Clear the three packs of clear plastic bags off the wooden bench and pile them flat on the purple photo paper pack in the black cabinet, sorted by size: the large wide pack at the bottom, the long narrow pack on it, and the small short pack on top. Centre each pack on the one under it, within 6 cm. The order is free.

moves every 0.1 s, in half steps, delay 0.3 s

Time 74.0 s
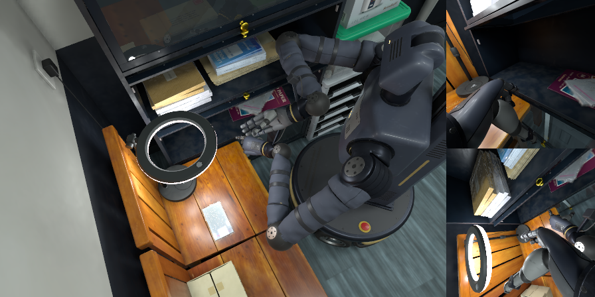C560 R508705380415512449472572564096t515488623i521606624m504606625r487607622l472604602e546695462 L507784413489583554597522486070t515511623i515396624m506456575r490460566l479460559e530751305

L461506396499480492500e525450430
L461508396497480493500e526448432
L461506396500480493500e528446439
L461506396500478493500e529444442
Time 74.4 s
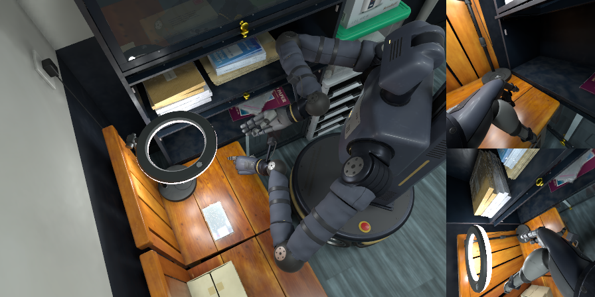C560 R508705380415512449472572564096t515488623i521606624m504606625r487607622l472604602e546695462 L497786388485585551599515503070t515511623i515396624m506456575r490460566l479460559e536739284

L459506395500478493500
L459506395500480493500
L459506395500480493500
L461506396500480493500
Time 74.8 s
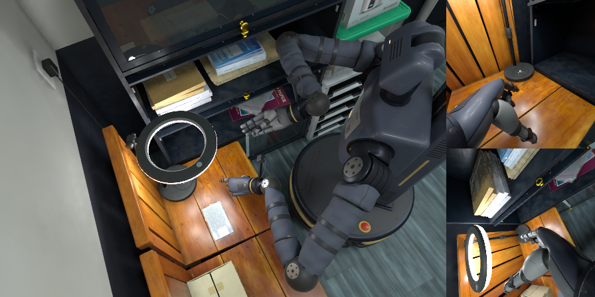C560 R508705380415512449472572564096t515488623i521606624m504606625r487607622l472604602e546695462 L488787366482586549598510518070t515511623i515396624m506456575r490460566l479460559e542727272

L463506400500480493500
L465504404502480494500
L468504416501482496500
L474504433501486496500
